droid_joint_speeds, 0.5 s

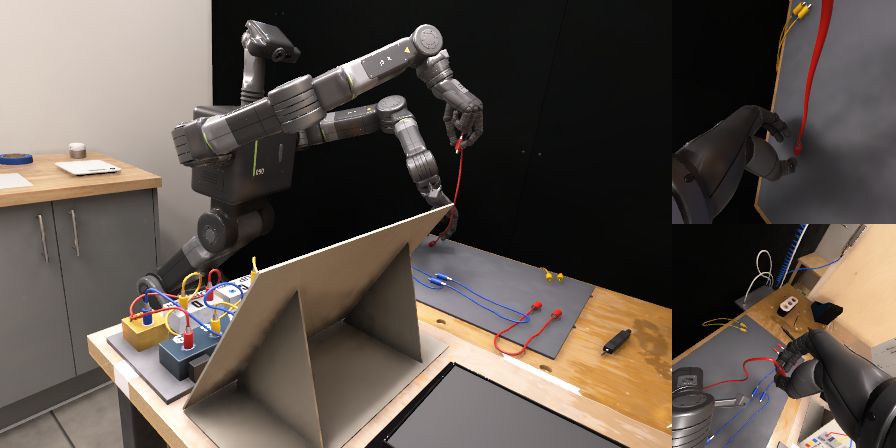R joints 115 6 -74 56 73 -87 54, 616 15 1203, 0 17 -99, 100 -2 0, 7, tips 15 36 124, 24 58 125, 6 58 124, -10 43 56, -22 42 51. L joints 114 21 -124 85 81 -82 91, 558 190 915, -24 18 -95, -82 -56 10, 34, tips 15 -22 124, 24 -71 125, 6 -71 126, -10 -41 66, -21 -39 59. Torso joints 257. Base. Camera 811 -949 1292, -43 84 -32, 87 48 8

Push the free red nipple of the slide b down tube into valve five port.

[0.00, 0.00, 0.00, 0.00, 0.00, 0.00, 0.00, 1.00, 0.000, 0.000, 0.000, 0.000, 0.000, 0.000, 0.000, 0.000, 0.000, 0.000, 0.000, 0.000, 0.000, 0.000, 0.000, -0.08, -0.01, -0.01, 0.00, -0.06, 0.04, 0.12, 0.69, 0.000, -0.001, 0.000, 0.000, 0.000, 0.000, 0.000, 0.001, 0.000, 0.000, 0.000, 0.000, 0.000, 0.000, 0.000, 0.000, 0.000, 0.000, 0.000]
